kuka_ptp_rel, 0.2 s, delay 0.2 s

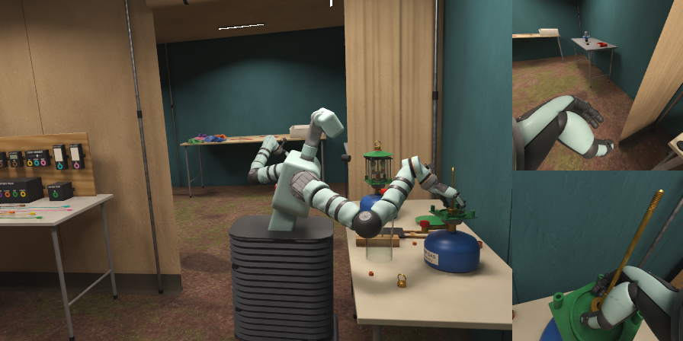R joints 65 60 -16 110 79 -123 135, 643 -296 205, 38 27 -88, 65 -76 5, 35, tips 11 15 105, 18 62 105, 4 62 105. L joints -51 19 105 105 134 -103 71, -2 622 227, 64 -20 -74, -7 -98 19, 30, tips 13 -18 104, 18 -61 105, 3 -60 105. Torso joints 103. Base. Camera 218 -1738 638, -19 97 -18, 98 18 -7

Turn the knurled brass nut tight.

R: PTP_REL {A1 -3.79, A2 3.31, A3 3.05, A4 3.47, A5 2.19, A6 0.69, A7 0.32}
R: GRIP(32.8)
L: PTP_REL {A1 0.06, A2 0.03, A3 -0.04, A4 -0.19, A5 -0.02, A6 -0.05, A7 -0.12}
L: GRIP(30.2)
